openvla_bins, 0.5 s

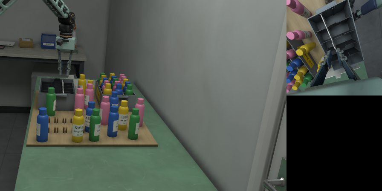R -417 -125 1832, -11 95 28, -99 -7 -13, 22. Base. Camera 609, 11 -95 -28

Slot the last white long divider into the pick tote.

130 109 159 120 196 148 44 128 128 128
